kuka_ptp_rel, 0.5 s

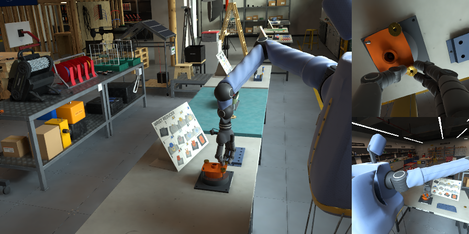R joints 108 57 -124 132 -69 -6 -87, 543 -325 102, 1 0 -100, -39 -92 -1, 14, tips 0 -19 176, 15 16 177, -15 19 178. Torso joints 772. Base. Camera 282 1134 871, 31 -89 -33, -95 -31 -5

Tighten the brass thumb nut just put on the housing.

PTP_REL {A1 -0.93, A2 0.24, A3 1.30, A4 -0.17, A5 -0.88, A6 0.01, A7 50.07}
GRIP(0.2)
